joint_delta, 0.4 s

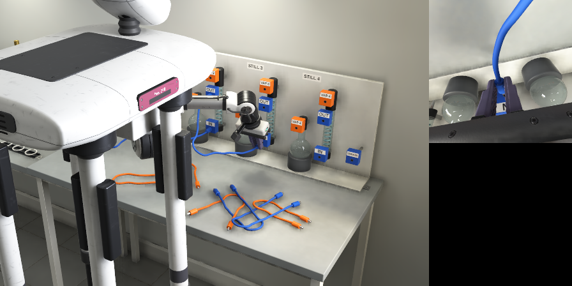R joints -51 83 93 111 -59 -77 -62, 801 -43 108, 45 -1 -89, 1 100 0, 14. Torso joints 678. Base. Camera -819 -816 999, 77 46 -44, 51 -86 1

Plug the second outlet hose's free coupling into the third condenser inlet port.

R507499497480498504512486 B500500500
